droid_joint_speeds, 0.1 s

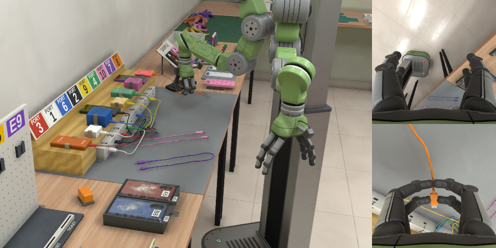R joints 56 -29 39 94 131 131 -27, 234 -434 85, -3 0 -100, -23 97 0, 0, tips 18 -8 131, 18 6 131, -18 13 130, -18 -14 130. L joints 66 -16 83 47 117 152 -124, 249 578 255, 0 0 -100, 100 10 0, 126, tips 18 74 147, 18 -74 147, -18 -74 147, -18 74 147. Torso joints 823. Base. Camera 865 1637 893, -27 -87 -41, -96 28 3

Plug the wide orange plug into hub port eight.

[-0.30, 0.44, -0.34, -0.15, 0.07, -0.08, 1.61, 1.00, 0.000, 0.000, 0.000, 0.000, 0.000, 0.000, 0.000, 0.000, 0.000, 0.000, 0.000, 0.000, 0.00, 0.00, 0.00, 0.00, 0.00, 0.00, 0.00, 0.00, 0.000, 0.000, 0.000, 0.000, 0.000, 0.000, 0.000, 0.000, 0.000, 0.000, 0.000, 0.000, 0.000, 0.000, 0.000, 0.00]
